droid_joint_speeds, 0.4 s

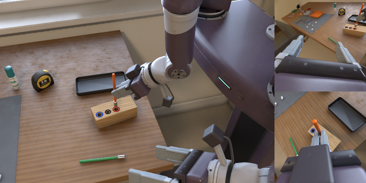R joints -45 34 46 113 69 -52 20, 354 -127 922, 61 -43 -66, -60 -80 -3, 7. L joints 40 36 37 124 -79 -73 137, 372 179 1016, 67 -66 -34, -73 -54 -41, 94. Torso joints 795. Camera 479 421 1475, -23 -67 -70, -95 32 0

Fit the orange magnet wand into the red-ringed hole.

[-0.01, 0.07, 0.02, -0.07, -0.01, 0.00, 0.03, 1.00, 0.00, 0.00, 0.00, 0.00, 0.00, 0.00, 0.00, 0.00, 0.000]
